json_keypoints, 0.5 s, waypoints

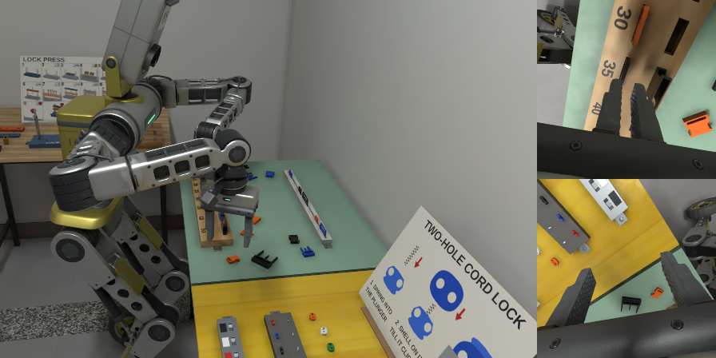R 381 -410 222, 0 -1 -100, -98 17 0, 70. L 269 38 70, -1 -1 -100, 95 33 -1, 11. Base. Camera 454 -1239 790, 0 89 -45, 100 3 7
{"right": {"points": [380.6, -408.8, 342.2, 424.9, -417.4, 222.2, 336.3, -401.8, 222.1]}, "left": {"points": [269.2, 39.3, 190.0, 283.3, 42.9, 69.8, 253.8, 32.7, 70.1]}, "base": [0.0, 0.0, 0.000]}

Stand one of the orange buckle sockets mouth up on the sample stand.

{"right": {"points": [380.8, -408.8, 342.1, 425.1, -417.4, 222.1, 336.5, -401.8, 222.0]}, "left": {"points": [336.1, 59.4, 200.5, 339.0, 65.4, 77.2, 312.2, 14.6, 87.9]}, "base": [-0.2, 0.0, 0.000]}
